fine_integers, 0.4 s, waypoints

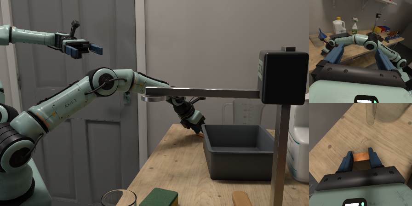R 671 -113 18, 65 5 -76, 7 -100 0, 47. L 273 94 353, 20 -96 -19, -98 -19 -3, 94. Camera -93 -1034 401, 49 84 -21, 86 -51 -1
67108,-11317,1824,-29178,-1091,-10867,4676,27281,9438,35252,14940,-12604,12653,9400

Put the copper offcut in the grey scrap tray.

66808,-11345,5646,-29173,-1097,-10868,3699,27280,9435,35251,14940,-12605,12653,9400
